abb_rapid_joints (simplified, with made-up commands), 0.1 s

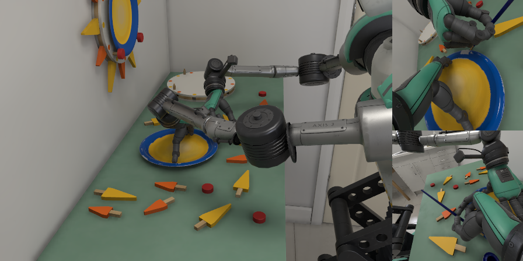R joints 50 50 -39 89 116 -85 -20, 446 -157 61, -62 39 -69, 51 86 2, 0, tips 18 38 106, 19 54 108, 7 45 62, -10 43 56, -22 42 51. L joints 85 -3 -78 40 101 -64 -58, 583 -131 2, 0 -1 -100, 4 100 -1, 96, tips 15 37 105, 21 -130 107, 4 -131 108, -13 -131 105, -31 -125 83. Torso joints 191. Base. Camera 331 878 603, 18 -87 -46, -98 -19 -3
T_ROB_R: MoveAbsJ [49.9,49.6,-38.6,88.7,115.9,-84.7,-19.6], v10, fine, tool0;
T_ROB_R: g_MoveTo 0.0;
T_ROB_R: Set_thumb [17.7,38.1,106.0];
T_ROB_R: Set_index [19.0,53.6,107.7];
T_ROB_R: Set_middle [6.7,45.2,62.3];
T_ROB_R: Set_ring [-9.8,42.9,56.2];
T_ROB_R: Set_little [-22.2,41.5,50.9];
T_ROB_L: MoveAbsJ [84.8,-3.4,-77.8,40.4,100.9,-63.5,-58.2], v10, fine, tool0;
T_ROB_L: g_MoveTo 96.0;
T_ROB_L: Set_thumb [14.8,37.2,104.7];
T_ROB_L: Set_index [21.0,-129.7,107.0];
T_ROB_L: Set_middle [4.1,-130.5,108.0];
T_ROB_L: Set_ring [-12.6,-131.1,104.7];
T_ROB_L: Set_little [-30.9,-125.1,83.2];
Set_torso [190.6];
Set_base [0.0,0.0,0.0];

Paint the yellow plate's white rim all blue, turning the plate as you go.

T_ROB_R: MoveAbsJ [54.4,46.4,-39.8,80.5,116.1,-93.5,-25.6], v400, fine, tool0;
T_ROB_R: Set_thumb [19.7,58.2,95.3];
T_ROB_R: Set_index [25.9,29.5,80.0];
T_ROB_R: Set_ring [-9.9,43.0,56.0];
T_ROB_R: Set_little [-21.9,41.5,50.9];
T_ROB_L: MoveAbsJ [84.6,-3.9,-78.0,39.5,100.8,-63.8,-58.7], v40, fine, tool0;
T_ROB_L: Set_thumb [16.2,39.2,102.7];
T_ROB_L: Set_index [21.0,-129.4,107.0];
T_ROB_L: Set_middle [4.9,-131.6,108.7];
T_ROB_L: Set_ring [-12.6,-130.8,105.0];
T_ROB_L: Set_little [-31.1,-125.4,83.0];
